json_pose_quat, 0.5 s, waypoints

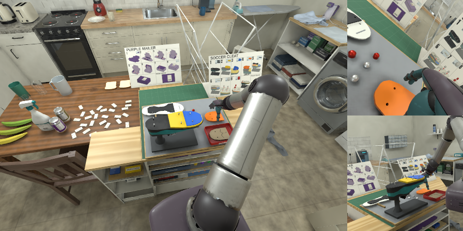R 579 -341 63, 0 0 -100, 99 -13 0, 93, tips 15 -7 124, 24 101 125, 7 101 126, -10 40 66, -22 39 59. Base. Camera 16 127 828, 62 -20 -76, -31 -95 0
{"arm": {"position": [0.579, -0.341, 0.063], "rotation": [0.002, -0.753, -0.658, 0.000], "gripper": 0.093, "thumb": [0.015, -0.007, 0.124], "index": [0.024, 0.101, 0.125], "middle": [0.007, 0.101, 0.126], "ring": [-0.010, 0.040, 0.066], "little": [-0.022, 0.039, 0.059]}, "base": [0.000, 0.000, 0.000]}

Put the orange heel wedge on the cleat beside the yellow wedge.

{"arm": {"position": [0.581, -0.343, 0.033], "rotation": [0.001, -0.747, -0.665, -0.001], "gripper": 0.096, "thumb": [0.015, -0.009, 0.125], "index": [0.024, 0.103, 0.125], "middle": [0.007, 0.103, 0.125], "ring": [-0.010, 0.040, 0.065], "little": [-0.021, 0.039, 0.059]}}
